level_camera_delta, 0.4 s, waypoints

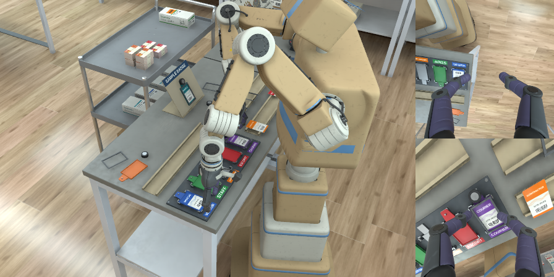R 101 1135 1346, -2 100 4, 89 0 46, 46, tips 0 -31 146, 0 31 146. L 7 979 834, 0 100 0, -30 0 -95, 53, tips 0 35 146, 0 -35 147. Base. Camera 1204, 0 66 75, 100 0 0

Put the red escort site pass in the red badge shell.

R523500583505560501501t500500500i500501500 L500500500500500500499t500500500i500499500 B500500500
